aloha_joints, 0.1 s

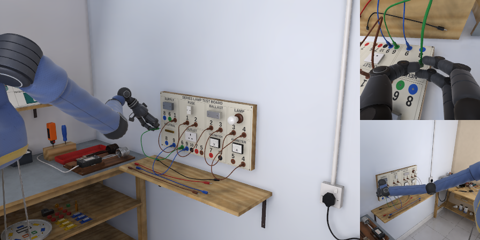R joints 54 9 -49 56 70 -93 -95, 1071 -273 1032, 36 -53 -77, 60 76 -24, 0, tips 0 -11 159, 15 14 164, -15 0 156. Torso joints 887. Base. Camera -832 -1059 1577, 92 31 -24, 32 -95 -1
[0.943, 0.162, -0.860, 0.980, 1.214, -1.618, -1.663, 0.00, 0.000, -0.011, 0.159, 0.015, 0.014, 0.164, -0.015, 0.000, 0.156, 0.887, 0.000, 0.000, 0.000]

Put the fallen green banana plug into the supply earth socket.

[0.937, 0.186, -0.862, 1.020, 1.213, -1.632, -1.681, 0.00, 0.000, 0.006, 0.146, 0.015, -0.010, 0.149, -0.015, -0.005, 0.152, 0.887, 0.000, 0.000, 0.000]
